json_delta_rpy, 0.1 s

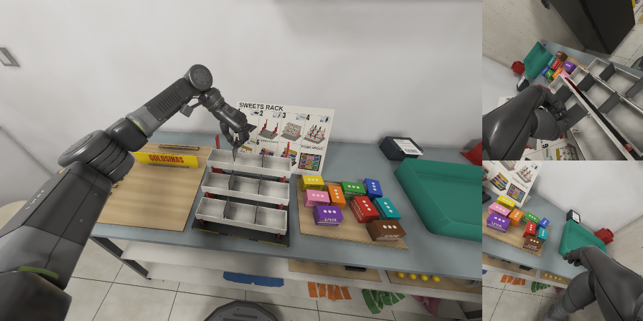R 167 -479 291, 0 0 -100, 95 -30 0, 96, tips 15 -12 123, 21 106 124, 4 106 125, -13 107 122, -28 104 102. L 560 72 244, 11 -3 -99, 26 97 0, 0, tips 17 -43 123, 21 -57 124, 4 -55 122, -10 -40 66, -22 -39 60. Base. Camera 86 6 611, 73 7 -68, 9 -100 0

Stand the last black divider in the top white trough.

{"left": {"position": {"x": -0.3, "y": 0.1, "z": -2.3}}}
